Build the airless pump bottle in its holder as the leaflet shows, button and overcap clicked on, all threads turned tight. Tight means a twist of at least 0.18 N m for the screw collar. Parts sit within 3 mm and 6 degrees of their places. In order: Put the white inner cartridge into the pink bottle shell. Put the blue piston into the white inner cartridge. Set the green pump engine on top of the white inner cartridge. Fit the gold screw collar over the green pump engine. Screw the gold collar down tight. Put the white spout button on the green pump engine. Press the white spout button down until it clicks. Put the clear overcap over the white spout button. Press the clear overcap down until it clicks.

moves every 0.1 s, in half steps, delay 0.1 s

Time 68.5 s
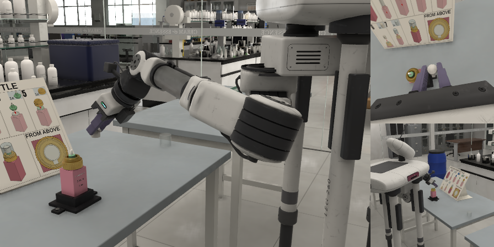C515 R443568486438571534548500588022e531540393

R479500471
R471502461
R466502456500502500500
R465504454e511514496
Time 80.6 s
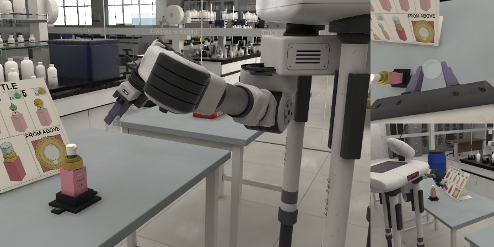C515 R449567510440578517527500596042e498525412

R481468404500470502500
R486472419500474502500e552492474
R491484445500480502500
R496494471500486502500
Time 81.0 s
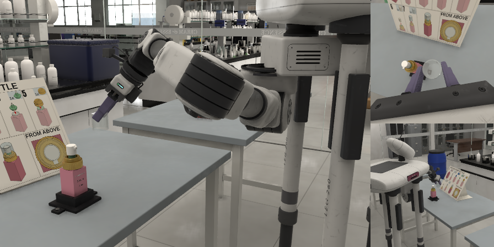C515 R445561491437578505507500600042e511525404

R498500489
hold
R500500500500498500500
R500500500
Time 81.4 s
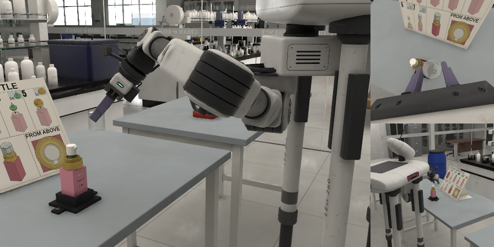C515 R444560487436577501501500600042e513524403

R500500500500500500500
hold
hold
R489500485
R476500468
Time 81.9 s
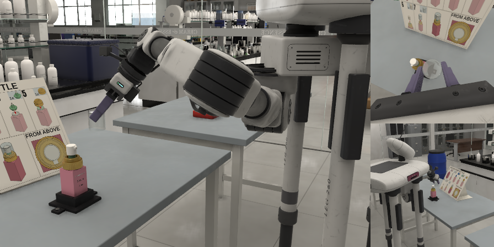C515 R444560487436577500500500600042e513524403

R468502457
R465502452
R464504449
R463508451
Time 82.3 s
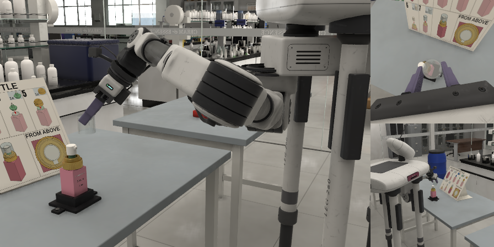C515 R438560479436577501501500600042e517529400

R471518461e514518491
R481526474e509516494
R492536488e505518495
R497540495e500518498
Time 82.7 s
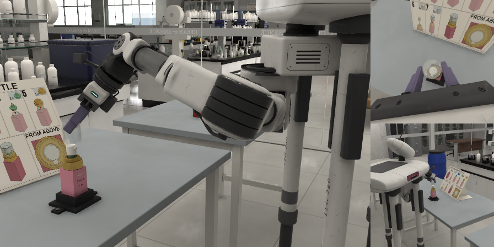C515 R432564471436577501501500600042e520533398

R500538500
R502530500
R500524500
R500520500
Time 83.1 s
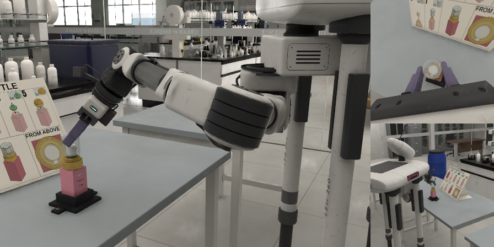C515 R432571471436577501501500600042e520537397

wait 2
R500500500
hold
R500500500500500500510
hold
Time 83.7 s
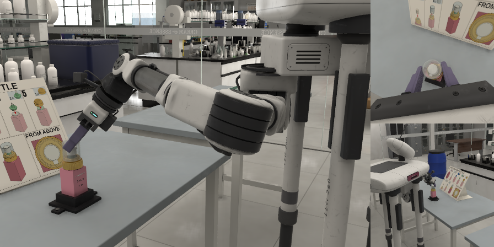C515 R432574471436577501501500600042e520538397

hold
hold
R500498500
R498486502
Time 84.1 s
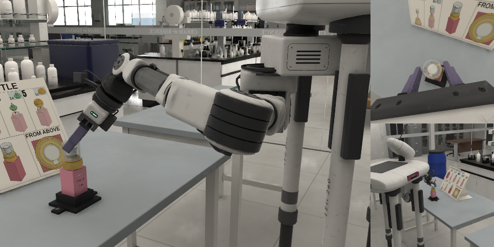C515 R432574471436577501501500600052e520538397

R494472501
R494468501
R496474499
R498486500
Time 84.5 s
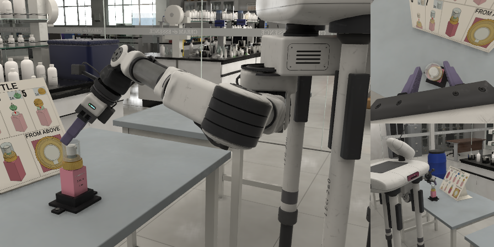C515 R431569471436577501501500600052e520536397

hold
hold
R500500500500500500469
hold
hold
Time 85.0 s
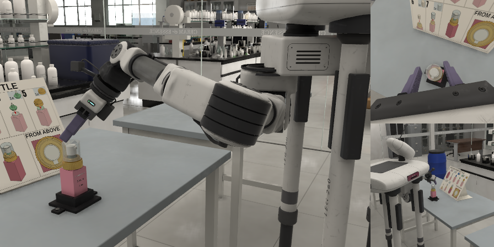C515 R431567471436577501501500600051e519535397

hold
hold
hold
R500502500
R500508500
